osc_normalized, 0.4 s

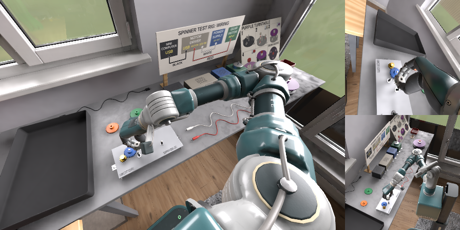R 381 -79 109, 1 0 -100, 69 73 1, 14, tips 15 31 124, 23 59 125, 6 61 125, -10 43 56, -22 42 51. Base. Camera 115 -49 555, 52 -38 -77, -59 -81 0

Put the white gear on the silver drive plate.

[-0.057, 0.050, -0.151, 0.001, 0.001, 0.028, 1.00, 0.000, 0.000, 0.000, 0.000, 0.000, 0.000, 0.000, 0.000, 0.000, 0.000, 0.000, 0.000, 0.000, 0.000, 0.000, 0.000, 0.000, 0.000]
